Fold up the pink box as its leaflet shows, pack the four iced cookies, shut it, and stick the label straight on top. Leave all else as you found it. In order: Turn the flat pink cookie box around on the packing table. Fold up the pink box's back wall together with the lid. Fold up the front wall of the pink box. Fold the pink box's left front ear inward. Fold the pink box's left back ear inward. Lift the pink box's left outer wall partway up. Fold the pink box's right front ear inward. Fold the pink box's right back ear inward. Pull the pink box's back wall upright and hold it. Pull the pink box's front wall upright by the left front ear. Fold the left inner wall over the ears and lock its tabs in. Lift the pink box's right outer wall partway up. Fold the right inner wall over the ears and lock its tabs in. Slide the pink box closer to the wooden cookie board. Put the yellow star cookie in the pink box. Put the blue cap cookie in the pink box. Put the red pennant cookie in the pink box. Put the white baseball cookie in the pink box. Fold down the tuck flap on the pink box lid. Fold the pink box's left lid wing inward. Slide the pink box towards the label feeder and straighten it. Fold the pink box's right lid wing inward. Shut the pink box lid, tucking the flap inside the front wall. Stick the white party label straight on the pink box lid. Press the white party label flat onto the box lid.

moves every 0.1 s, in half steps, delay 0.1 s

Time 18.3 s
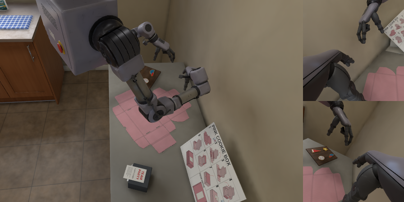C549 R567719483493598518508483598096t515488623i526605624m505606625r489540566l473538560e515681395 L536719528515598489403517518096t515512623i526395624m505394625r489460566l473462560e437681503

R500518500e500520500 L500518500e500520500
R500530500e500532500 L500530500e500532500
R500538500e500540500 L500538500e500540500
R500546500e500542500 L500546500e500542500
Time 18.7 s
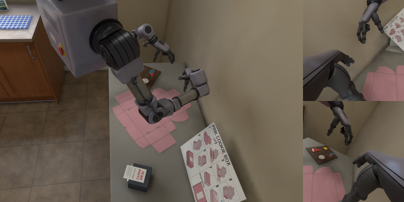C549 R567723483493598518508483598096t515488623i526605624m505606625r489540566l473538560e515685395 L536723528515598488403517519096t515512623i526395624m505394625r489460566l473462560e437685503

R500554500e498542501 L500552500e499542498
R500550500e498542501 L500550500e500542500
R500540500e500542500 L500542500e500542500
R500542500e500542500 L500542500e500542500
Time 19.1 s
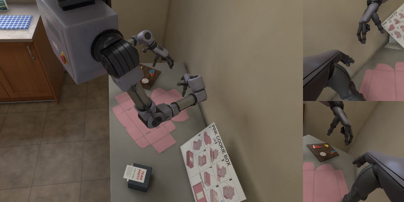C549 R567735483493598518508483598096t515488623i526605624m505606625r489540566l473538560e515696396 L536735528515598488403517518096t515512623i526395624m505394625r489460566l473462560e437697503

R500542500e500542500 L500540500e500542500
R500542500e500542500 L500542500e500542500
R500542500e500542500 L500542500e500542500
R500540500e500540500 L500540500e500540500
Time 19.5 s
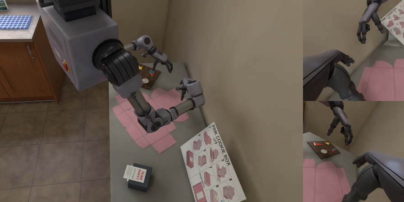C549 R567743483493598518508483598096t515488623i526605624m505606625r489540566l473538560e515703396 L536743528515598488403517519096t515512623i526395624m505394625r489460566l473462560e437703503

R500538500e500540500 L500538500e500540500
R500538500e500540500 L500538500e500540500
R500542500e500540500 L500542500e500540500
R500540500e500540500 L500542500e500540500
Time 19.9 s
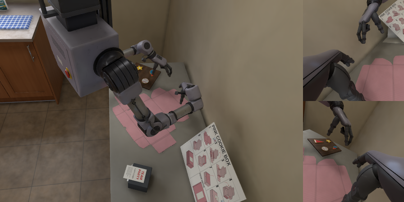C549 R567751483493598518508482598096t515488623i526605624m505606625r489540566l473538560e515712396 L536751528515598489403517519096t515512623i526395624m505394625r489460566l473462560e437712503

R500538500e500540500 L500540500e500540500
R500538500e500540500 L500538500e500540500
R500538500e500540500 L500536500e500540500
R500542500e500542500 L500542500e500542500
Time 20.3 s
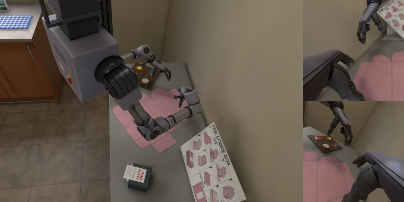C549 R567760483493598518508483598096t515488623i526605624m505606625r489540566l473538560e515721396 L536760528515598488403517519096t515512623i526395624m505394625r489460566l473462560e437721503

R500540500e500540500 L500540500e500542500
R500542500e500542500 L500542500e500542500
R500540500e500542500 L500540500e500542500
R500532500e502542499 L500532500e500542500
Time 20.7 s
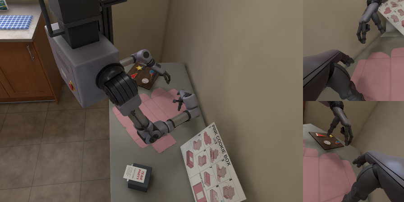C549 R567769483493598518508483598096t515488623i526605624m505606625r489540566l473538560e515730396 L536769528515598489403517519096t515512623i526395624m505394625r489460566l473462560e437730503

R500522500e502534499 L500522500e500534500
R500512500e502518499 Le500518500
hold
hold
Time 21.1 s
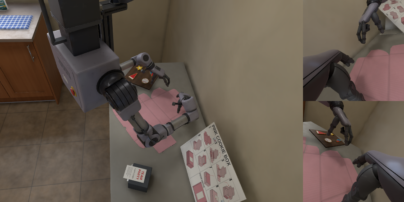C549 R567774483493598518508483598096t515488623i526605624m505606625r489540566l473538560e515736395 L536774528515598488403517519096t515512623i526395624m505394625r489460566l473462560e437737503

hold
R500508500 L500508500
R499538503 L498540501
R498572505 L496574502
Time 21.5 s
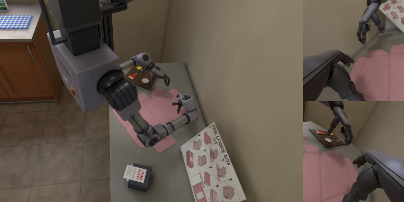C549 R567775483493598518508483598096t515488623i526605624m505606625r489540566l473538560e515736396 L536775528515598489403517519096t515512623i526395624m505394625r489460566l473462560e437736503

R497588504 L492588502
R498582505 L495582503
R500574504 L497574504
R500560504 L498562501
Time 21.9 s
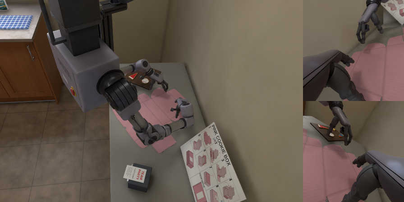C549 R567791484492598518508483598096t515488623i526605624m505606625r489540566l473538560e514736399 L535791528515598488403517519096t515512623i526395624m505394625r489460566l473462560e438736503

R499546503 L497548499
R498538501 L498538501
R500532500 L501530502500500500500
R500526500 L500524500
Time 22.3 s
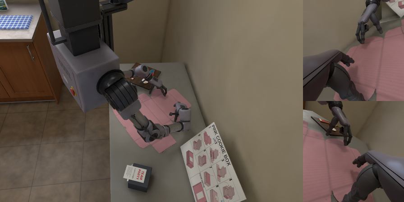C549 R567802485493598518508482598096t515488623i526605624m505606625r489540566l473538560e515736402 L535803529515598488403517519096t515512623i526395624m505394625r489460566l473462560e440735503

R500514500 L499516498
hold
hold
R500504500 L500504500
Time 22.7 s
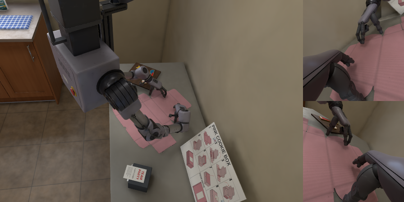C549 R567806485493598518508483598096t515488623i526605624m505606625r489540566l473538560e516735404 L535806529515598488403517519096t515512623i526395624m505394625r489460566l473462560e442735504

R500508500 L500508500
hold
hold
hold
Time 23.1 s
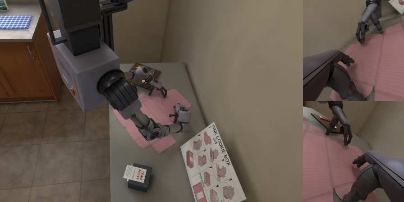C549 R567806485493598518508483598096t516487623i526605624m505606625r489540566l473538560e516735404 L535806529515598488403517518096t516514623i526395624m505394625r489460566l473462560e442734504

R490504503 L499504489t499498501
R481502508t499502501 L503502480
R474500512 L504502473
R476500511t500503501 L505502475t501497501
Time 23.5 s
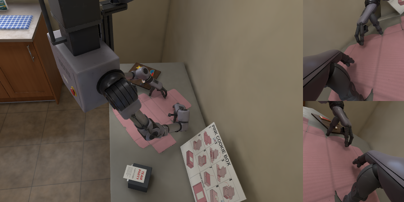C549 R565806486493598517508483598096t514487623i526605624m505606625r489540566l473538560e515735404 L536806527515598489403517519096t514514622i526395624m505394625r489460566l473462560e442735503

R480502502 L500502479t501497501
R482502492t501502501 L494502485
R470502478 L486502483
R460502469t503502501 L481502478t503497501
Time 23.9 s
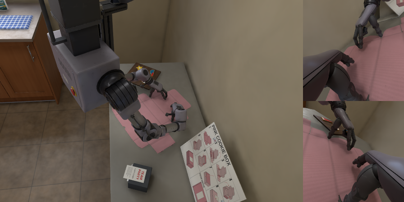C549 R561806486493598518508483598096t513488623i526605624m505606625r489540566l473538560e512737403 L536806523515598489403517519096t513513623i526395624m505394625r489460566l473462560e441736500

R454502461 L478502476t503497501
R454502461t504502501 L478502476
R452502462 L478502476t504497501
R450502463 L477504474t504498501
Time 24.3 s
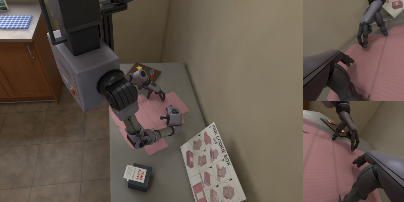C549 R552806478493598518508483598096t514488623i526605624m505606625r489540566l473538560e503740395 L532806519515598489403517519096t514512623i526395624m505394625r489460566l473462560e436738496

R450502463 L476504472
R450502463t503502501 L478504471
R450502463 L478502471
R449502461t503502501 L478502471
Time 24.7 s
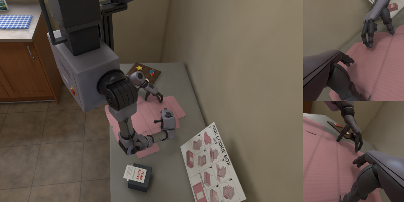C549 R542806471493598518508483598096t515488623i526605624m505606625r489540566l473538560e493742386 L527806514515598489403517519096t514512623i526395624m505394625r489460566l473462560e431740491

R450502463 L478502471t504499500
R450502463 L478504471
R451502465 L478504471
R451502465 L478504471
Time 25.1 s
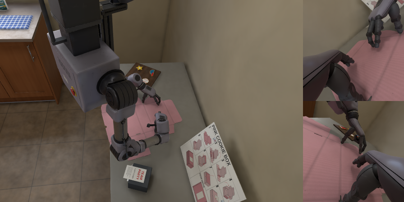C549 R532806463493598518508483598096t516488623i526605624m505606625r489540566l473538560e483741378 L522806509515598489403517519096t515512623i526395624m505394625r489460566l473462560e426742486

R451502465 L477504469
R449502464 L477504469
R449502464 L475504470t504497500
R450502466 L475504470
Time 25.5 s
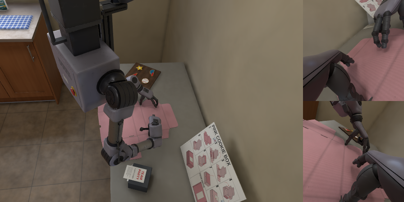C549 R520806455493598518508483598096t516488623i526605624m505606625r489540566l473538560e472739369 L517806502515598489403517519096t515511623i526395624m505394625r489460566l473462560e420742480

R450502466 L477504469
R450502466t501502501 L477504469t503498501
R460502472 L481504474
R472500481 L485502481
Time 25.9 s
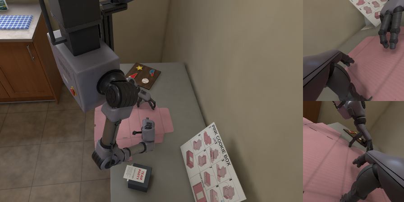C549 R511806449493598518508483598096t516489623i526605624m505606625r489540566l473538560e465736364 L513806498515598489403517519096t516508623i526395624m505394625r489460566l473462560e416742476

R486496492 L492498489
R494488497t501500500 L497490495
R500464500t499500500 L499464498
R501438502t499499500 L500438500t499503500
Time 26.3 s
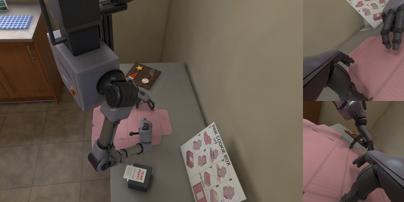C549 R508804447493598518508483598096t517489624i526605624m505606625r489540566l473538560e461734361 L512804496515598488403517519096t518507624i526395624m505394625r489460566l473462560e414742474

R501422502t499499500 L500422500t497505500
R500412500 L501412502
R502410499t499499500 L501410502
R500416500 L502416499t499500500
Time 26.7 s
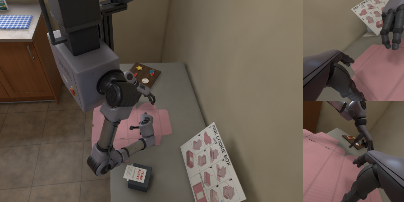C549 R508786447493598518508483598096t516488623i526605624m505606625r489540566l473538560e462732356 L512787496515598488403517518096t516512623i526395624m505394625r489460566l473462560e411742472

R500448500 L500448500
R500484500 L500482500
hold
hold
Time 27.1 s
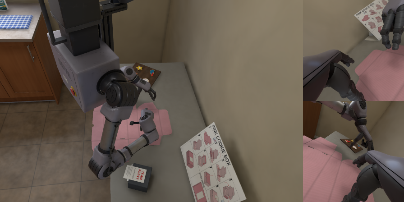C549 R508777447493598518508483598096t515488623i526605624m505606625r489540566l473538560e464731352 L512777496515598488403517519096t515512623i526395624m505394625r489460566l473462560e412742473

hold
R500500500
B496501499
B485503495
B470506490
B457509485
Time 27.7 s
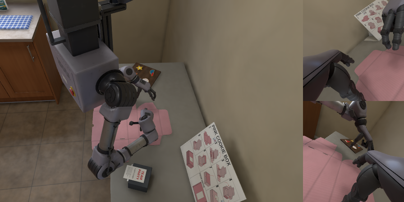C549 R507777446493598518509482598096t515488623i526605624m505606625r489540566l473538560e462731351 L511777495515598488403518519096t515512623i526395624m505394625r489460566l473462560e410742472

B448511482
B445511481
B448510482
B457509485
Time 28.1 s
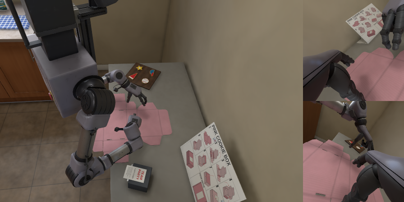C549 R485777432494598518514483597096t515488623i526605624m505606625r489540566l473538560e433731339 L492778480514598487405517525096t515512623i526395624m505394625r489460566l473462560e388742463

B470507490
B486503495
hold
hold
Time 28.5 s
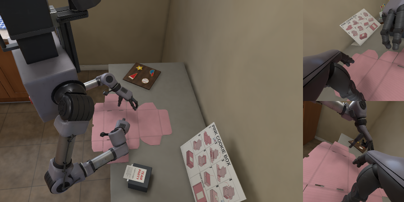C549 R474777426494598519517483597096t515488623i526605624m505606625r489540566l473538560e423731335 L482778474514598487405517527096t515512623i526395624m505394625r489460566l473462560e381742460

hold
hold
hold
hold
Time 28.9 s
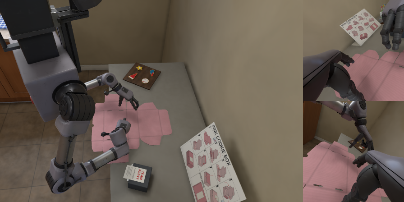C549 R476777426494598519517483597096t515488623i526605624m505606625r489540566l473538560e423731335 L483777474514598487405517527096t515512623i526395624m505394625r489460566l473462560e382742460

hold
hold
R541504508509504495500t500507502i500498501m500497500 L463514507496496502500
R580506518519510490500t500510501i499494501m500494500 L426528511494492501500
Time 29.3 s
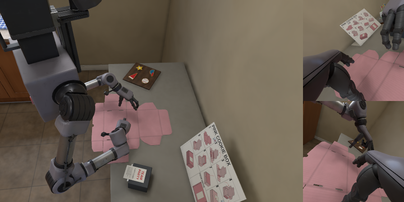C549 R476777426495598519517483597096t515488623i526605624m505606625r489540566l473538560e423731335 L483777474514598487405517527096t515512623i526395624m505394625r489460566l473462560e382742460

R594508522523512488500i499491501m500495500 L409534513494492501500
R595508519523512488500t500504500i500495500m500495500 L409534513494492501500
R599508519525512487500i500497500m500495500 L410534515492492502500
R600510521525512487500t500503501m500498500l500500499 L412536514492492502500
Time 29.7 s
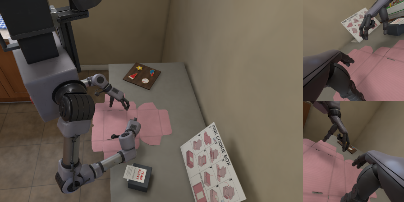C549 R494779431504594533522467592086t515498624i525597626m505600625r489540566l473538560e433734337 L466784477514598483404517521096t515512623i526395624m505394625r489460566l473462560e363739464

R597510523522512486500t500501500m500497500 L414536513494492501500
R598510522522512486500 L420538512494492501500
R597510520525512487500t500499500 L441542509496494497500
R600510521525514487500t500499500 L463546507499496494500
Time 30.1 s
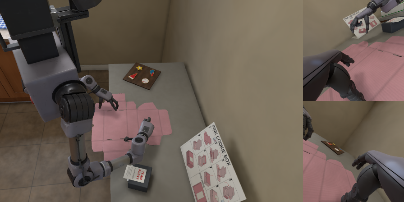C549 R516780435515586548525449582082t515499625i525596626m505596625r489540566l473538559e443738346 L448791479514597478403518514096t515512623i526395624m505394625r489460566l473462560e346732469

R600508521522514486500 L482552501500498491500
R597508523522512486500 L496552500501500490500
R597510523522512486500 L502534499
R591514521521512489500
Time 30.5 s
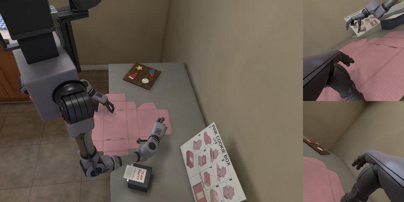C549 R537782440527574561526433570083t515498625i525596626m505596625r489540566l473538559e454741359 L443802480521595478404524512096t515512623i526395624m505394625r489460566l473462560e345731465

R572522520518510490500 L498502501502500499500
R551532514511508492500 L498500501
R526546506
R510550501502502499500 L502500499
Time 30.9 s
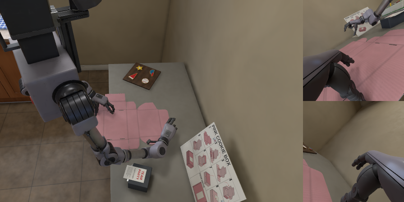C549 R553786444536564568525423558083t515498625i525596626m505596625r489540566l473538559e467740371 L443804480522595479404525512096t515512623i526395624m505394625r489460566l473462560e346732464

R501534502 L503506501
L503514501499500498500
L504518500500500496500
L504518498
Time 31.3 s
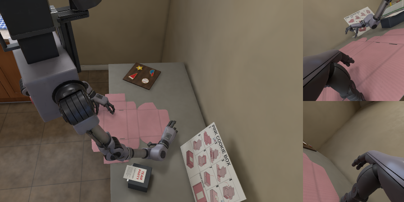C549 R555793445537563569525422557083t515498625i525596626m505596625r489540566l473538559e471738376 L443805480522595479404525512096t515513623i526395624m505394625r489460566l473462560e347732464

L504518500501500497500
L503518501501500497500
L503512501501500497500
Lt500498501
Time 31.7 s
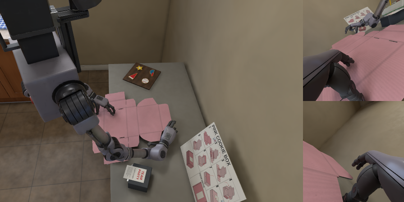C549 R555793445537563568525422558083t515498625i525596626m505596625r489540566l473538559e471739376 L444809480524595479405527512096t515514622i526395624m505394625r489460566l473462560e349733463

hold
Lt499497501
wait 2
R503500501 Lt499496501
R504500500
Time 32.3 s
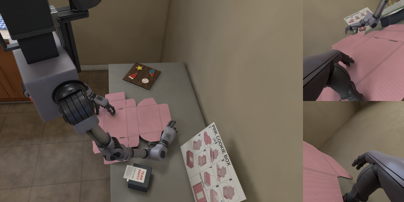C549 R554793444537563568526422558083t515498625i525596626m505596625r489540566l473538559e471738376 L444809480525595479405528512096t516514623i526395624m505394625r489460566l473462560e349734463

hold
Lt499496501
hold
Lt499495502
R501500506
R503500519 Lm500501501
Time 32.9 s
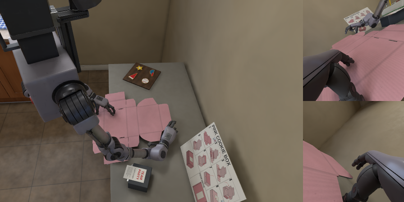C549 R555793444537563568526422558083t515498625i525596626m505596625r489540566l473538559e472738376 L444809480525595479405528512096t515513622i526395624m505393625r489460566l473462560e349734462

R504498528
R505498529500498500500 Lt498495502
R505500529
R505498529500498500500
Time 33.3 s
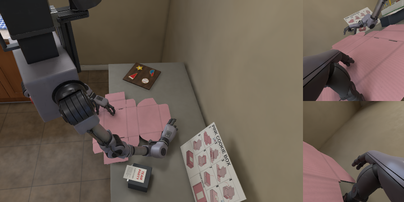C549 R555793449537563569525422558083t515498625i525596626m505596625r489540566l473538559e473737380 L444809480525595479405528512096t515513623i526395624m505393625r489460566l473462560e349734462

R506502524 L504502500499500507500
R510508515 L504500500497500520500
R511508508 L506498499495502528500
L504498500495502532500
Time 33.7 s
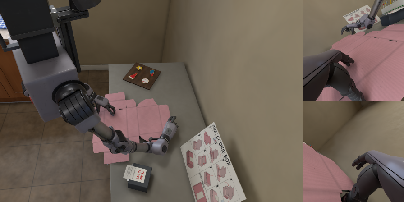C549 R556794454536563569525422558083t515498624i525596626m505596625r489540566l473538559e477735385 L444808480519596478403522512096t515511623i526395624m505393625r489460566l473462560e349734464

L502498499494500535500
R501500497 L499498498494500535500
R500486500498498501500 L497500499496500530500t500499500m500503501
R495458503496498500500 Lt501503499m500504501
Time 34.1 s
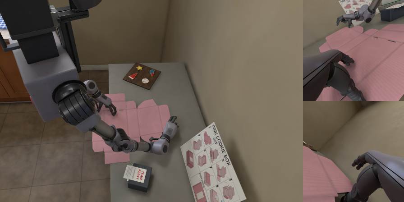C549 R557794455536563569525422558084t515497624i525596626m505596625r489540566l473538559e478735385 L445806481496597474401499512096t514508624i526395624m505391625r489460566l473462560e354735470

R487436500494496501500
R478424501493494504500 L489512497t501503500m500505502
R473418501491492505500
R465416503490488503500 Lm500508503
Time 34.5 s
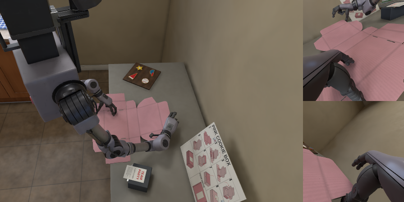C549 R555783455533567567524425562084t515497624i525596626m505596625r489540566l473538559e470739378 L444806481493596474401496511096t515511623i526395624m505390624r489460566l473462560e354736471

R455414501491484505500t501502500
R449418498491482505500 Lm500509503
R441424496491480505500 Lm500510502
R434430495494480506500 Lm500510502
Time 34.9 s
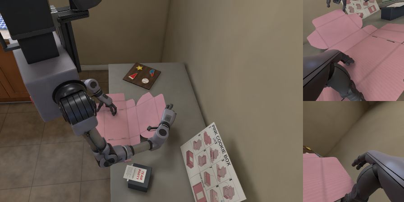C549 R546765456525572564519431570084t515497624i525596626m505596625r489540566l473538559e464740367 L445806481493596474401496511096t515512623i526395624m505390625r489460566l473462560e354735471

R430436492497482506500 Lm500511502
R425440493497484506500t501502501
R420448491497484506500t501503501
R417454490497484506500 Lm500511503
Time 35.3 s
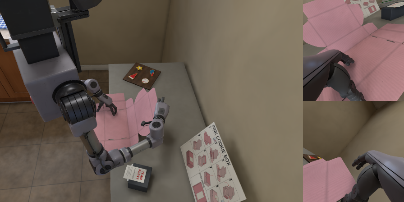C549 R529750454513576563511436576085t515497624i525596626m505596625r489540566l473538559e460740357 L445806481494596474401496511096t515512623i526395624m505392625r489460566l473462560e354736471

R415464489496486509500 Lm500511503
R410472490495488512500 Lm500512503
R410486490494488515500
R410502490492486518500t502503500
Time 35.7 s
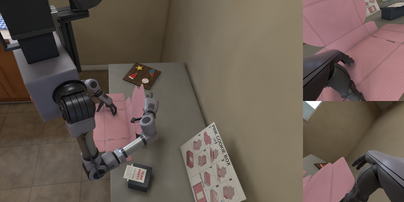C549 R512743452504579561508439579084t514497624i525596626m505596625r489540566l473538559e454740353 L445806481494596474401496511096t515512623i526395624m505392625r489460566l473462560e354736471

R414522492488486520500 Lm500512502
R427540496487486523500t502501500
R442558497485488526500t502500500
R456576499483490527500t502499500
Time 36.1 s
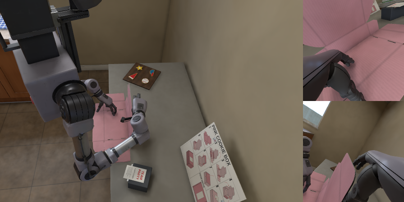C549 R494747450486583554508446584081t515500624i525596626m505596625r489540566l473538559e445740353 L445805481494596474401496511096t515512623i526395624m505394625r489460566l473462560e354736471

R466586500485492526500
R476590502486492524500t501498500
R483594502485494522500t501497500
R492592502484496518500
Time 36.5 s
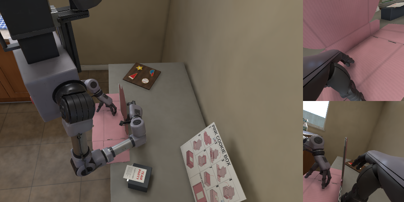C549 R485765450467584543511458590081t516500624i525596626m505596625r489540566l473538559e441741358 L445806481494596474401496511096t515512623i526395624m505394625r489460566l473462560e354736471

R495592503484498513500
R499588503485500506500t501498500 Lm500509502
R496576502486500503500
R491550500489500501500
